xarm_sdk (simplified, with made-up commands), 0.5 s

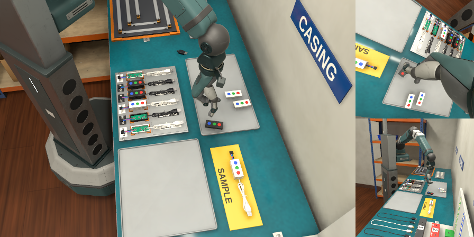R 62 -636 97, 25 -55 -80, -33 73 -60, 0, tips 53 60 108, 21 42 63, 5 42 108. Base. Camera -467 -866 846, 46 33 -82, 57 -82 -1
arm.set_servo_cartesian([61.9, -636.0, 97.0, -143.0, 0.0, -155.3])
arm.set_gripper_position(0)
arm.move_thumb(52.9, 60.3, 108.5)
arm.move_index(20.9, 41.7, 63.4)
arm.move_middle(5.3, 41.7, 108.5)
base.move(0.0, 0.0, 0.0)

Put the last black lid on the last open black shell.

arm.set_servo_cartesian([61.8, -635.9, 40.2, -143.1, -0.1, -155.3])
arm.move_thumb(52.3, 61.0, 108.5)
arm.move_index(20.9, 41.5, 64.3)
arm.move_middle(5.0, 46.6, 118.3)
base.move(0.1, 0.0, 0.0)
